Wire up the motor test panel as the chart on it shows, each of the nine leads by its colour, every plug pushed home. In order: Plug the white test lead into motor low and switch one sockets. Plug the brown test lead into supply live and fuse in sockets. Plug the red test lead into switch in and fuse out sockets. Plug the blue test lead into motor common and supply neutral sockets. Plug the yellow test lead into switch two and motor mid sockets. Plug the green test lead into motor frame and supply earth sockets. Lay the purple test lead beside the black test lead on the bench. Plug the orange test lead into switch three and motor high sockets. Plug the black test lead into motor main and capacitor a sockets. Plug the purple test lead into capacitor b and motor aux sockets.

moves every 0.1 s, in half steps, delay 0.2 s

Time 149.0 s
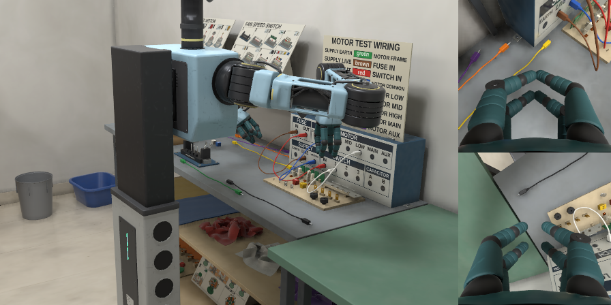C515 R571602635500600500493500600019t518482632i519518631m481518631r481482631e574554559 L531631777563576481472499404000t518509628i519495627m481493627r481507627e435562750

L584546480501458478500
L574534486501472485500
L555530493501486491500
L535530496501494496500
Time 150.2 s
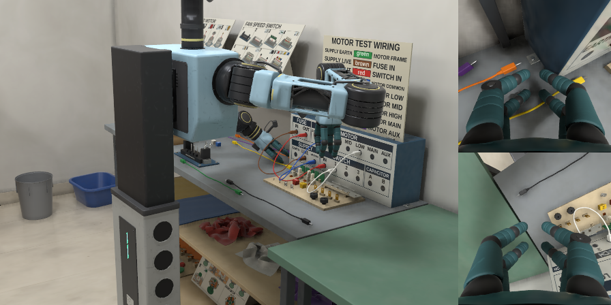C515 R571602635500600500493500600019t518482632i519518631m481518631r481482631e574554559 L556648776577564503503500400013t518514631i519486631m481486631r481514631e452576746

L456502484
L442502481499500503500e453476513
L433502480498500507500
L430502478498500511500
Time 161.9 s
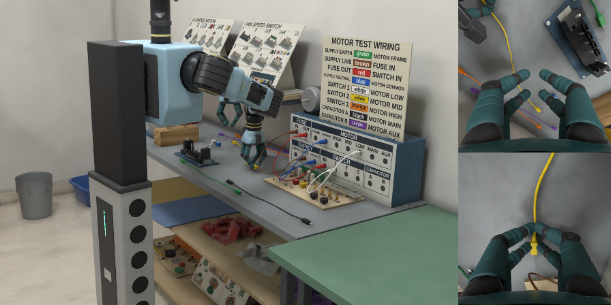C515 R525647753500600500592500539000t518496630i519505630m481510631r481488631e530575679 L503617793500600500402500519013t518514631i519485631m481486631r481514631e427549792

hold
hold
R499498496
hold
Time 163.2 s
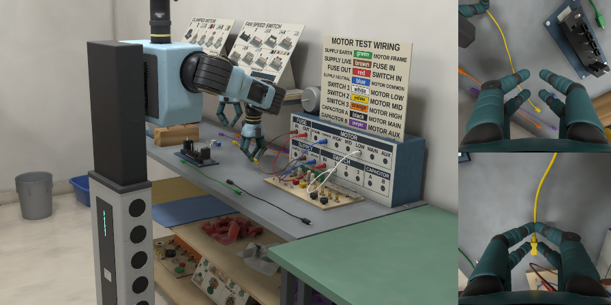C515 R524641754500600500592500539000t518496630i519505630m481510631r481488631e531572679 L503617793500600500402500519013t518514631i519485631m481486631r481514631e427549792

R485412476500510500500e531464485
R481412471500510500500
R474426463498510501500 L499500496
R461444452498510501500 L502502493
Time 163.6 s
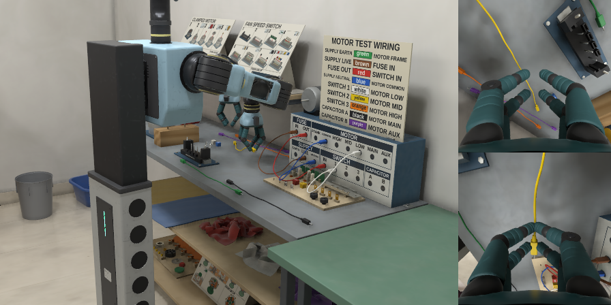C515 R522629751500600501594499534000t518496630i519505630m481510631r481488631e536568676 L503617793500600500402500519013t518514631i519485631m481486631r481514631e427549792

R449466440498510501500 L508514482
R439484431498510501500 L517526470
R432494425498508501500 L522536460
R430498423498508501500e515512471 L524536460
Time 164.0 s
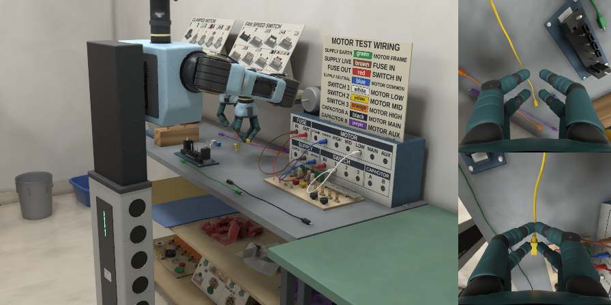C515 R516620743501600501596499529000t518496630i519505630m481510631r481488631e541565671 L503618792500600500402500519013t518514631i519485631m481486631r481514631e427549791

R429500421498508501500e514510474 L516526469
R427500422498508501500
R427500422499508503500
R428500424499508503500 L501500496
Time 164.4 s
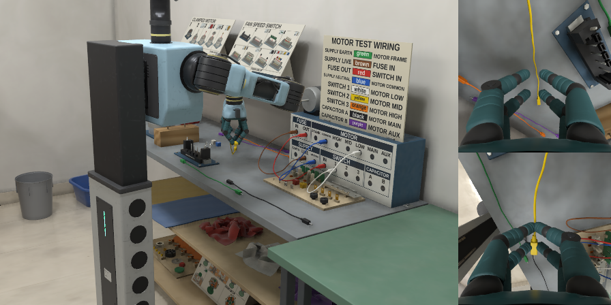C515 R505620731501600501597499524000t518496630i519505630m481510631r481488631e544567666 L507624786500600500402500519013t518514631i519485631m481486631r481514631e432551790

R428500424499510503500
R430500423498510501500
R430500423498508501500
R431500427498508501500e492514503
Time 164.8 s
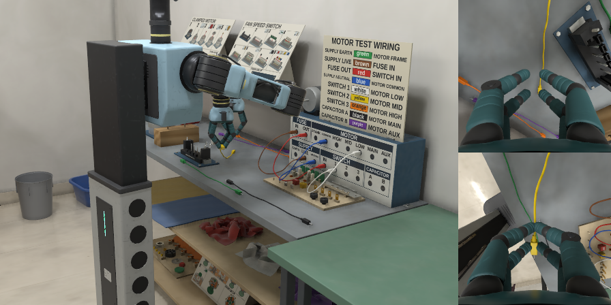C515 R493620719500600501598500520000t518496630i519505630m481510631r481488631e545570663 L507624786500600500402500519013t518514631i519485631m481486631r481514631e432552790

R441500436498506501500
R452500449498506501500
R471500468
R485500482
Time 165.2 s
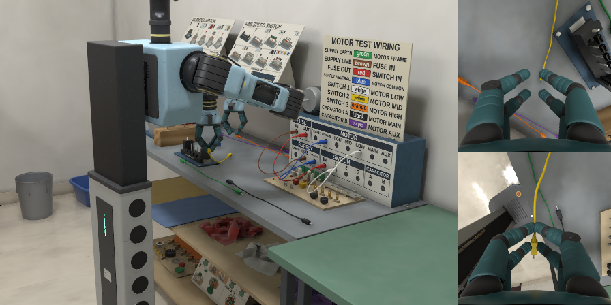C515 R482620708500600501599500515000t518496630i519505630m481510631r481488631e544573663 L507624786500600500402500519013t518514631i519485631m481486631r481514631e432552790

hold
hold
hold
hold
hold
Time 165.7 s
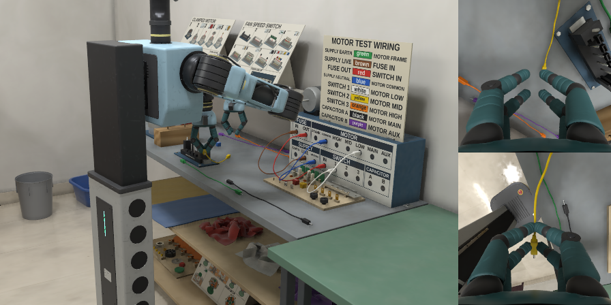C515 R480620705500600500599500514000t518496630i519505630m481510631r481488631e543574664 L507624786500600500402500519013t518514631i519485631m481486631r481514631e432552790

R499500498
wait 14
L485498499500510500500
L470498500500518500500
L458498502500524500500
R497500499 L456498503500524500500
L467500503500518500500
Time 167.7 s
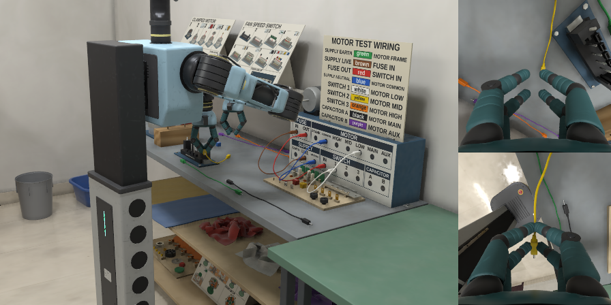C515 R480620705500600500599500514000t518496630i519505630m481510631r481488631e543574664 L505624786500600500403500523013t518514631i519485631m481486631r481514631e431552791

hold
hold
hold
hold
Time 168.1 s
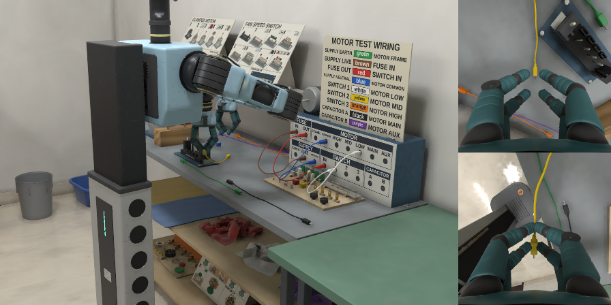C515 R479620705500600500599500514000t518496630i519505630m481510631r481488631e543574664 L500624787501600500406501534013t518514631i519485631m481486631r481514631e425552792

hold
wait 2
L499516496t500504500i500497500m500496500r500504500
L499538496
L499568496501498502500t500503500i500497500
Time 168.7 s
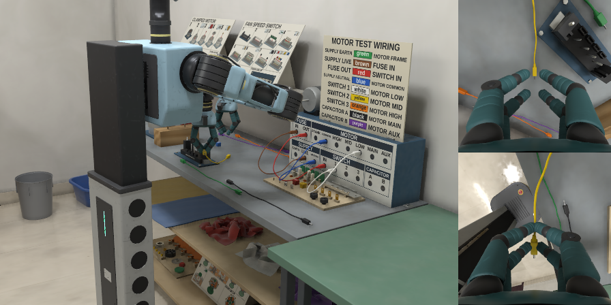C515 R480620705500600500599500514000t518496630i519505630m481510631r481488631e543574664 L500624787500600500406500534013t518514631i519485631m481486631r481514631e425552792

L499586498e519530493
L499594496e523532492
L499590498
L499576496
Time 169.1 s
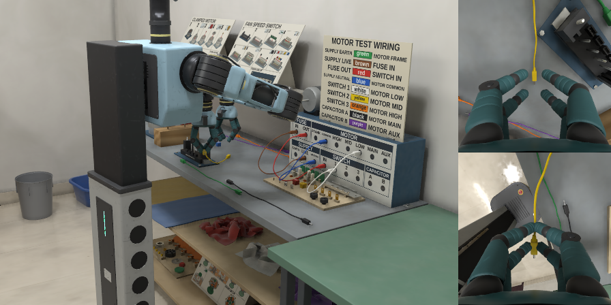C515 R480620705500600500599500514000t518496630i519505630m481510631r481488631e543574664 L500633787499600500406499534019t518518631i519482631m481482631r481518631e427555791

L499562498
L499544496
L499530498
hold
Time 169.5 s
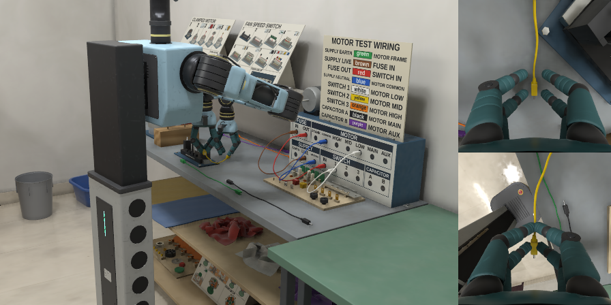C515 R480620705500600500599500514000t518496630i519505630m481510631r481488631e543574664 L500647787499600500406499534020t518518631i519482631m481482631r481518631e430560790

L499506498
hold
hold
hold
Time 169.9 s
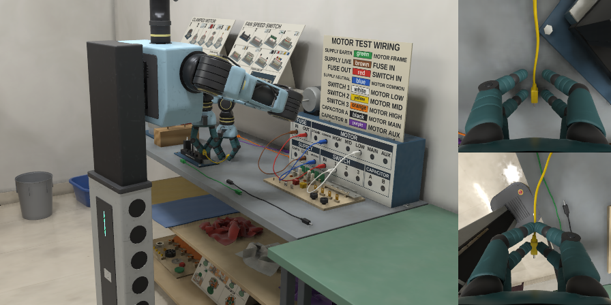C515 R480620705500600500599500514000t518496630i519505630m481510631r481488631e543574664 L500651787499600500406500534020t518518631i519482631m481482631r481518631e431562789

hold
L499502498t500495500i500504500m500504500r500496500
L499504498
Lt500495500i500504500m500505500r500496500
Lt500495500i500504500m500505500r500496500
Lt500495500i500504500r500496500
Lt500495500i500504500m500505500r500496500
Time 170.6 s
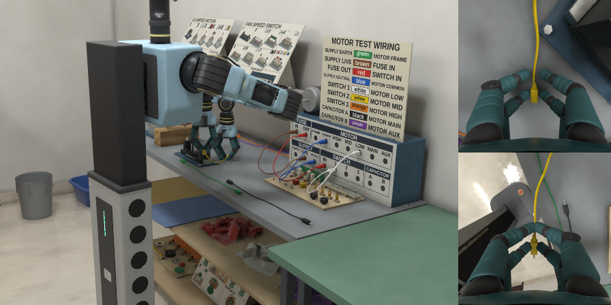C515 R479620705500600500599500514000t518496630i519505630m481510631r481488631e543574664 L500651787499600500406499534012t518514631i519486631m481486631r481514631e431562789

Lt500495500i500504500m500499500r500501500
Lt500495500i500504500m500499500r500501500
Lt500495500i500504500m500499500
Lt500495500i500504500
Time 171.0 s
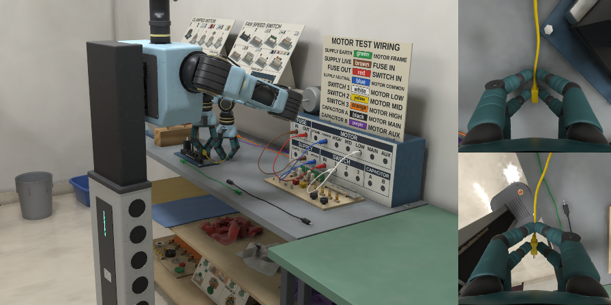C515 R480620705500600500599500514000t518496630i519505630m481510631r481488631e543574664 L500651787499600500406499534002t518509631i519490631m481487631r481513631e431562789

Lt500494500i500505500
Lt500493500i500506500
Lt500494499i500507499
Lt500495498m500501500r500499500
